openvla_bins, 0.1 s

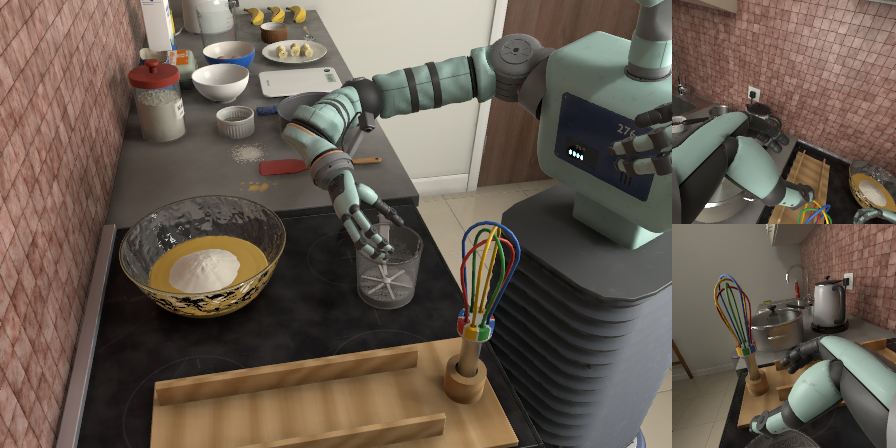R 77 14 826, 77 62 10, -30 50 -81, 64, tips 13 1 105, 18 78 106, 3 78 105. L 252 -74 491, -66 13 74, 60 -51 62, 53, tips 13 -7 104, 18 -72 105, 3 -72 105. Base. Camera 657, 0 -81 -59

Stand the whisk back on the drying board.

135 140 112 125 150 126 205 128 128 128 128 128 128 128 128 128 128 128 128 128 128 128 168 128 128 128 128 128 128 128 128 128 128 128 128
